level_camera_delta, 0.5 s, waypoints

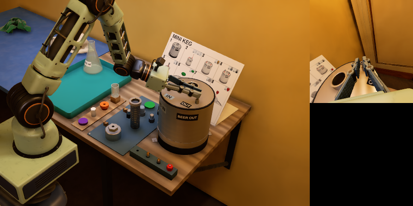R 185 748 1083, 94 30 -14, -14 0 -99, 12. Base. Camera 1813, 3 60 80, 100 -5 0

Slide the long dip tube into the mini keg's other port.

R500517500500500500488 B500500500
